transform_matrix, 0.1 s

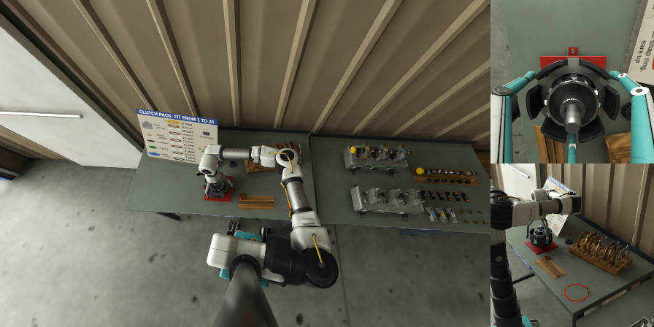R 340 248 72, -1 0 -100, 93 -38 -1, 167, tips 0 -89 200, 78 45 200, -78 45 199. Base. Camera 39 11 1115, 42 8 -91, 20 -98 0
matrix: 0.376 0.927 -0.009 0.340 0.927 -0.376 0.001 0.248 -0.003 -0.009 -1.000 0.072; gripper: 0.167; thumb: 0.000 -0.089 0.200; index: 0.078 0.045 0.200; middle: -0.078 0.045 0.199
base: 0.000 0.000 0.000

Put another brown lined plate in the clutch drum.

matrix: 0.376 0.927 -0.009 0.340 0.927 -0.376 0.000 0.247 -0.003 -0.009 -1.000 0.077; gripper: 0.169; thumb: 0.000 -0.090 0.200; middle: -0.079 0.045 0.199
